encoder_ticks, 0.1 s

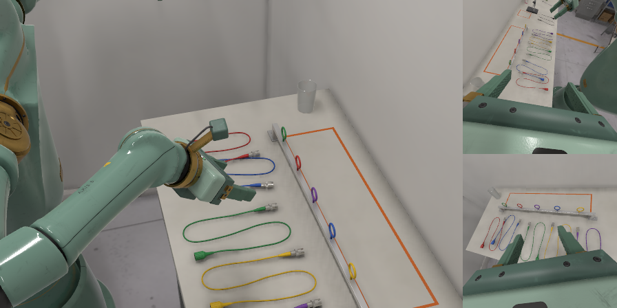R joints 55 98 -37 137 -112 55 13, 459 -319 250, 67 30 -68, 38 -93 -5, 70. L joints 81 55 -41 99 -88 102 -73, 489 195 335, 1 -82 -57, -100 -1 1, 110. Torso joints 268. Camera 277 -1067 997, 17 72 -67, 97 -25 -2
2675,3158,1628,3603,769,2670,2196,70,2964,2675,1581,3174,1045,3206,1215,110,268

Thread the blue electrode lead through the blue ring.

2683,2916,1645,3610,442,2962,2293,63,2964,2676,1582,3173,1046,3206,1213,110,268
